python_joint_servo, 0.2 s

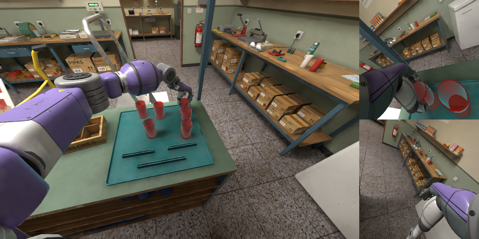R joints 125 115 -74 130 -94 84 -151, 301 -450 306, 0 0 -100, 97 -25 0, 96, tips 15 -12 123, 21 106 124, 4 106 125, -13 107 122. L joints 98 35 -87 62 85 -45 -3, 663 176 88, 0 0 -100, -87 50 0, 47, tips 15 -15 124, 24 -77 125, 6 -77 125, -10 -40 63. Torso joints 477. Base. Camera 140 26 508, 66 23 -72, 32 -95 0
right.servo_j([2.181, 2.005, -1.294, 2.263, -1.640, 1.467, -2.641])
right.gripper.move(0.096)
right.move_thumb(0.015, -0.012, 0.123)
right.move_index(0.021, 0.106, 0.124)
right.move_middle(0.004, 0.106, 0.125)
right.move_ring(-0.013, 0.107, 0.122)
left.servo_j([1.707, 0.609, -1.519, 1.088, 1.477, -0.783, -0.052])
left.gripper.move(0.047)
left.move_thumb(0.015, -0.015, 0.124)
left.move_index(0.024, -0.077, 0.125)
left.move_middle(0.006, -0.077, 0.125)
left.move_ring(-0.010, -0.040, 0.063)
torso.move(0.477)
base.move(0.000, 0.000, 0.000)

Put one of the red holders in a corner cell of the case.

left.servo_j([1.713, 0.612, -1.517, 1.094, 1.476, -0.791, -0.049])
left.gripper.move(0.032)
left.move_thumb(0.016, -0.037, 0.120)
left.move_index(0.023, -0.065, 0.123)
left.move_middle(0.006, -0.065, 0.122)
left.move_ring(-0.010, -0.040, 0.061)
